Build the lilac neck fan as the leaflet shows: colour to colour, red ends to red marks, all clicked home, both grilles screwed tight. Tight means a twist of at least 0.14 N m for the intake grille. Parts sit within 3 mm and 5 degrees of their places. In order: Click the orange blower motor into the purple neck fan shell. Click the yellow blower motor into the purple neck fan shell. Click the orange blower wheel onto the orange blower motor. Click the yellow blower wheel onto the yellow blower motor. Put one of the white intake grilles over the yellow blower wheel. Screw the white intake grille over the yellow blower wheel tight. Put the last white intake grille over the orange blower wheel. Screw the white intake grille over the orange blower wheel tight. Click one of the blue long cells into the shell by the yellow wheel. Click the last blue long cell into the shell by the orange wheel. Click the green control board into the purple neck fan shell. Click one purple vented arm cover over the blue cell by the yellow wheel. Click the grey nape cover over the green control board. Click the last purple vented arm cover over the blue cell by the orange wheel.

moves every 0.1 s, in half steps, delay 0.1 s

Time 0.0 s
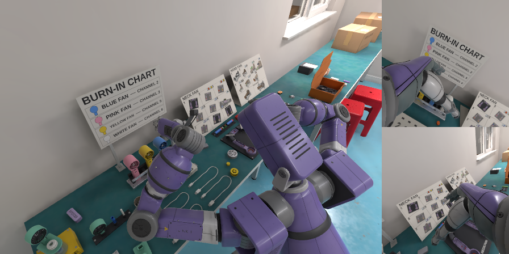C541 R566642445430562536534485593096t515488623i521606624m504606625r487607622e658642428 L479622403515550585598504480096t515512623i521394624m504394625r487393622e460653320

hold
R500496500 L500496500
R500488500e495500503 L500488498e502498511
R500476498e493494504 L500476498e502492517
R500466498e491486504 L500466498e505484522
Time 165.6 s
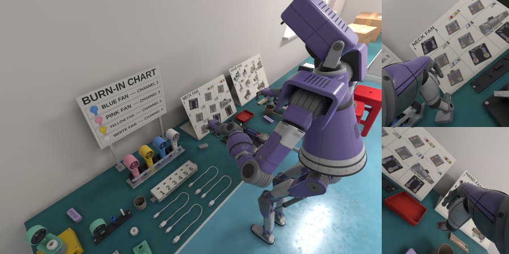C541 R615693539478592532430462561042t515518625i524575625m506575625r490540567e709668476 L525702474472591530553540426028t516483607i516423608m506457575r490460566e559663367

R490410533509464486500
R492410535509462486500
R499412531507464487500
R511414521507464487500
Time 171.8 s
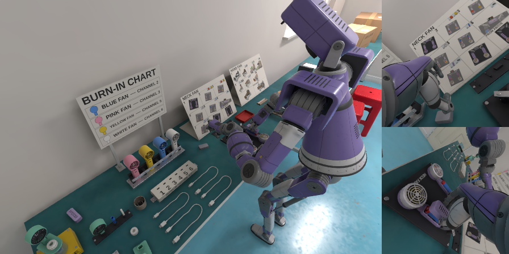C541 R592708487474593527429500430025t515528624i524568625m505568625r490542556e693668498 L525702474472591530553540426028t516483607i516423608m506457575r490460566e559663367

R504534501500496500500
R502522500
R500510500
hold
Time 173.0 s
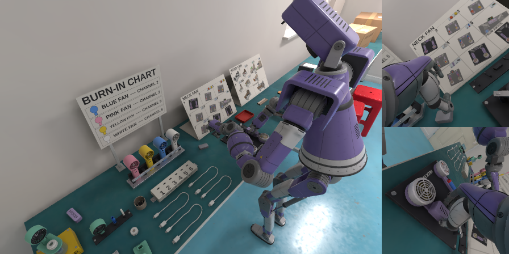C541 R593715487472592526430499428024t514527624i523566625m505567625r490542556e694668497 L526702474472591530553540426028t516483607i516423608m506457575r490460566e559662367

R501506502
R501498502
R501492502
R501492502
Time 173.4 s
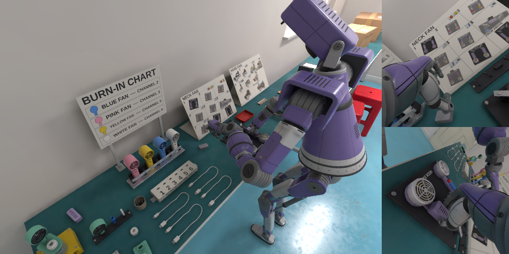C541 R593715487473593526430500428025t514527624i523567625m505567625r490542556e694668497 L525702474472591530553540426028t516483607i516423608m506457575r490460566e559663367

hold
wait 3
Lt501502504i500497506m499500504
Lt504509512i501488514m499495522
Lt500518516i502478516m498472543
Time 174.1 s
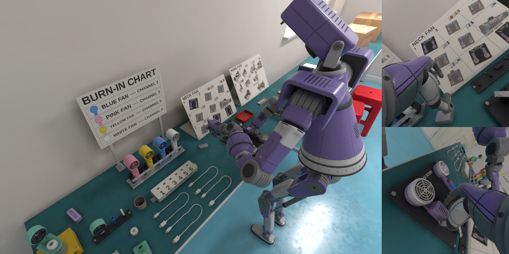C541 R593715487473593526431500428025t515528624i524567625m505567625r490542556e694668498 L525702474472591530553541426029t516483607i516422609m506457575r490460566e559663367

Lt499524513i504476510m499448544
Lt498520505i505487504m500448528
Li505497500m503462508
Lt499505499i504499500m502481501
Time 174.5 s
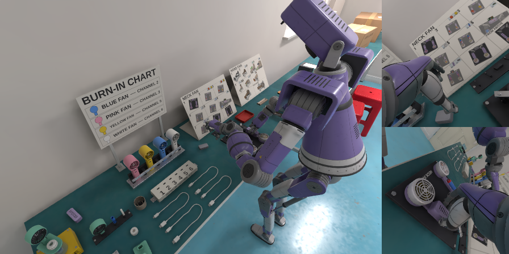C541 R593715487473593526431500428025t515528624i524567625m505567625r490542556e694668498 L525702474472591530553540426080t516504624i519397625m504422622r490460566e559663367

hold
Lm500497500
hold
Rt502528490i498485495m500486494r500501499 L499500496t500497501i500503501m500503500
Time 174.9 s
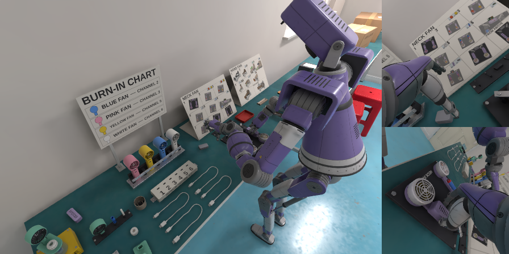C541 R593715487473593526431500428025t515528624i524567625m505567625r490542556e694668498 L525702474472591530553540426096t515512623i524396625m506394626r490460566e559663367

Rt500510498i499495499m500495499r500501500 L484502480493510503500t500492502i500509501m500508500
R500494500500502500500t500499500i500501500m500501500r500499500 L467502464486520507500t500489502i500512501m500511500
Rt500499500i500501500m500501500r500499501 L460504454484526508500t500488501i500511500m500511500
R500492502t500498500i500501500m500501500 L460508454484528507500t500490500i500509500m500511500
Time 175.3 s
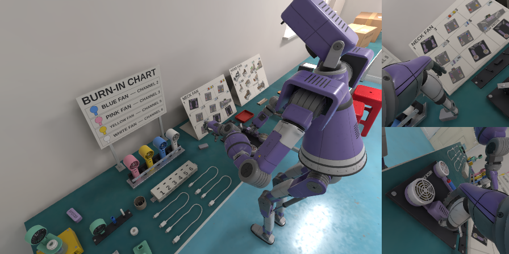C541 R593714487473593526430500428027t515527625i523569626m505569626r490543556e694668498 L522703471472592527547538420088t515505625i524404626m506401626r490460566e555658364

R503476505500502500500t500498500i500502500m500502500 L466518459485528505500t500492500i500510500m500512500
R504458509500504502500t500494500i500505500m500505500r500500501 L471526466485526505500t500491500i500510500m500512500
R510458521494514507500t500491500i500509500m500508500r500499505 L484522482489516504500t500491500i500510500m500512500
R515468532488526509500t500493500i500506500m501506500r500498506 L494508492t500492500i500505500m500505500
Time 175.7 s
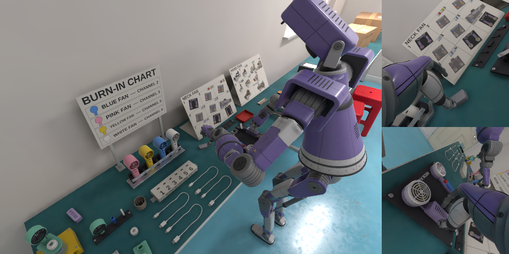C541 R593710488473593526429499430033t515523625i524572626m505571626r490542557e695667499 L515706462472593522529530409063t515494625i524416626m506415626r490460566e546645359

R518478539483534510500r500498506e543490481 L500500500t500492500i500505500m500505500
R519482543485534513500i500499500r500499505 Lt500499499i500503499m500503499
R518488545485536513500r500500503 Lt501488498i499510499m500510498r500499498
R520490548487536511500 Lt500498500i500501500m500502500r500499500
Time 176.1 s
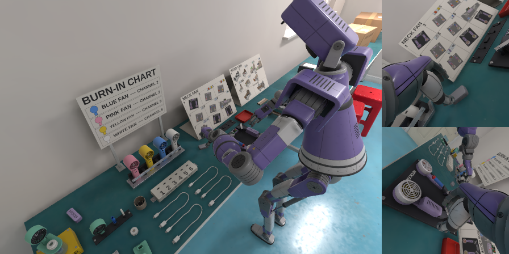C541 R596704494472593523418489444046t515517624i524578626m506577626r490540563e703664496 L514707461472594521526529408048t515485625i524422626m506422626r490460566e544644359

R522490548488536509500 Lt500491499i500504500m500504500r500500499
R520490546488536509500r500500501 Lt499502500i501497500m500496501r500500501
R520492548488536507500
R519494550490538508500 Li500497500r500500501
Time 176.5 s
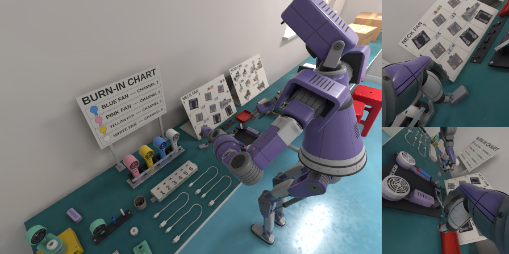C541 R601702505470593521407476471045t515516624i524577626m506577626r490540566e710662491 L514707461472594521526529408036t515478624i524428625m506428625r490460565e544644359

R520494548490538508500 Lm500499500
R520494548490538508500
R520494548490538506500e496520446
R520494548490538506500e489524442
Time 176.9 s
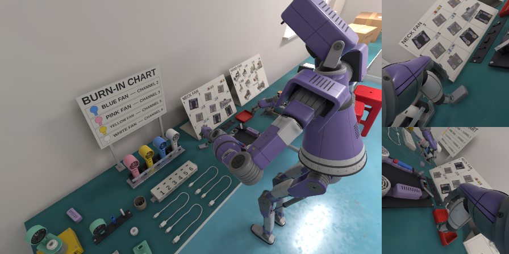C541 R604701513470593521405470495045t515516624i524577626m506577626r490540566e712664483 L514707461472594521526529408042t515481624i524425625m506425625r490460566e544644359

R520492548492538506500e485524443
R520492548495538505500e477524447
R520492548495540505500e470526446
R520494546497540505500
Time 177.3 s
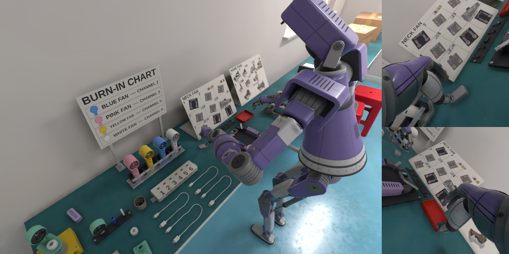C541 R609699524471593523409466523045t515516624i524577626m506577626r490540566e709668472 L514707461472594521526529408042t515481624i524425625m506425625r490460566e544644359

R520494548497540505500
R518494545499538504500
R517494541499536504500
R513494534501530502500e465514475
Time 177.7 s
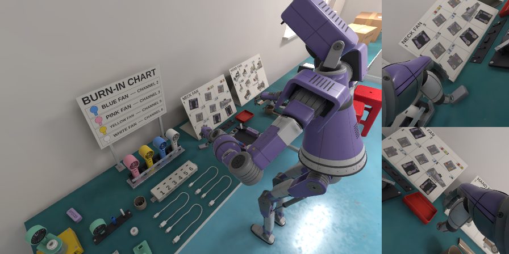C541 R613698533475593527420464548045t515516624i524577626m506577626r490540566e701673463 L514707461472594521526529408042t515481624i524425625m506425625r490460566e544644359

R508496520501518502500e482508490
R502498509
hold
hold
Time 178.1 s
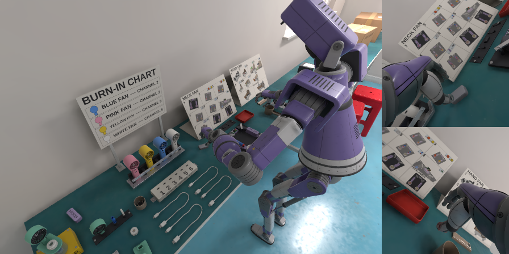C541 R615697539478592532430462561045t515516624i524577626m506577626r490540566e697675460 L514707461472594521526528408042t515481624i524425625m506425625r490460566e544644359

L495512503492500490500
L490526506485498478500
L485530511482498473500
L488530509482498473500
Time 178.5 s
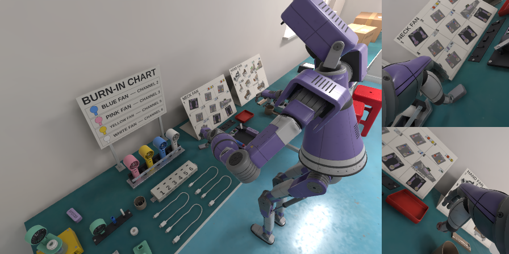C541 R616697539478592532430462561045t515516624i524577626m506577626r490540566e697675460 L513710462479596516529522407042t515481624i524425625m506425625r490460566e541642362

L488528507480498473500
L490530506481498475500
L492532506488500483500
L497534503
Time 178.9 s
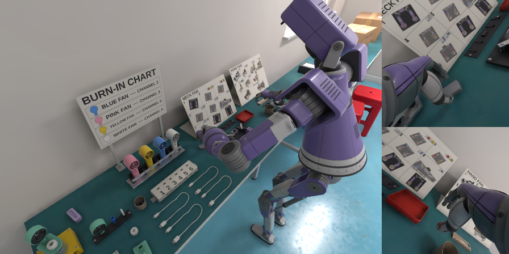C541 R615697539478592532430462561045t515516624i524577626m506577626r490540566e697675460 L512715463495600504532505405042t515481624i524425625m506425625r490460566e535640371

L500522500499500498500
hold
hold
hold
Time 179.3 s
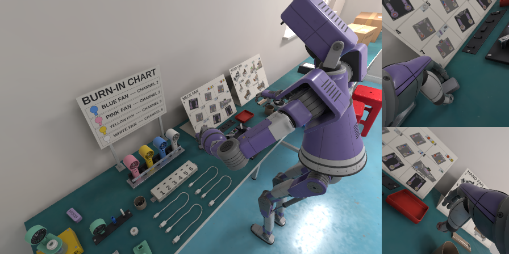C541 R615697539478592532430462561045t515516624i524577626m506577626r490540566e697675460 L511721463500600500532500405042t515481624i524425625m506425625r490460566e535642374

Lt500496500i500505500m500505500
hold
Lt500496500m500505500
Lt500497500i500505500m500505500
Lt500497500m500505500
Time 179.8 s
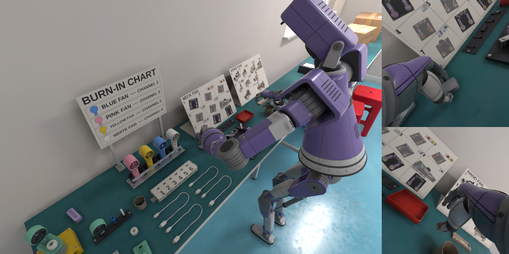C541 R615697539478592532430462561045t515516624i524577626m506577626r490540566e697675460 L511721463500600500532500405033t515477624i524430625m506430625r490460566e535642374

Lt500497500i500505500m500505500
Lt500502500i500505500m500505500
Lt500494499i500503499m500503499r500500499
Lt502479494i499509497m500509496r500500497
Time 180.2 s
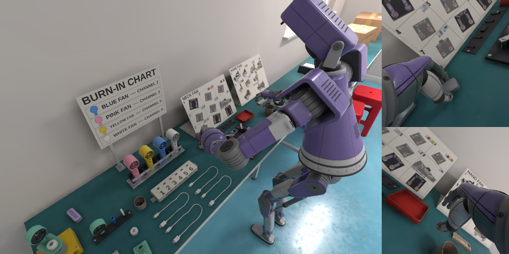C541 R615697539478592532430462561045t515516624i524577626m506577626r490540566e697675460 L511721463500600500532500405029t515478624i524434626m506434626r490460566e535642374

Lt504464487i498513495m499514493
L500488500t504463485i498516494m499516492r500500497
L500464500501498502500t504464486i498518494m499517492r500500497
L507446504508496508500e498478473
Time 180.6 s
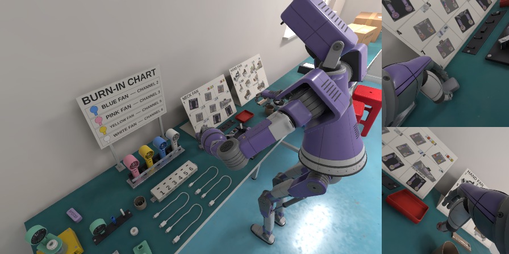C541 R615697539478592532430462561045t515516624i524577626m506577626r490540566e697675460 L511720463500600500532500405025t515474624i524434625m506435625r490459563e535641374

L521440507519492515500i497518494r500500497
L543450516526488519500r500500497
L563460529530484521500
L583472542528482519500r500499497
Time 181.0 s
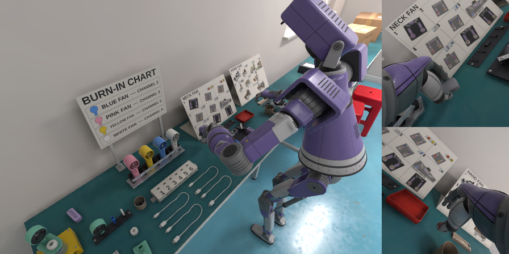C541 R615697539478592532430462561045t515516624i524577626m506577626r490540566e697675460 L517708466489599513538516409025t515474624i523434625m506435625r490459559e537640367

L595484551522480511500
R500500500 L600494556516478504500
L603498559511476498500r500499499
L601498559502476492500
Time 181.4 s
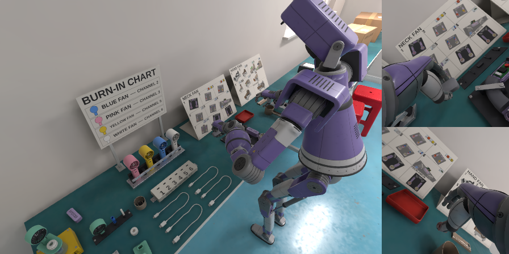C541 R615697539478592532430462561045t515516624i524577626m506577626r490540566e697675460 L536705476480595525549532419025t515474624i523434625m506435625r490458557e550656368

L599500558491478486500e558566587
L590504556482480479500e546550601
L578508551477484476500e541536604
L560514541475486476500e533524594
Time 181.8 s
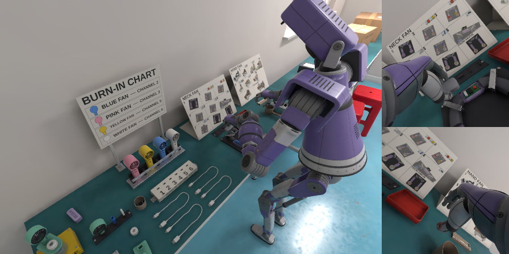C541 R615697539478592532430462561045t515516624i524577626m506577626r490540566e697675460 L555705487488598515564520426025t515474624i523434625m506435625r490458556e563671384

L539520528476490478500
L523522516481492485500
hold
L502502500499500498500
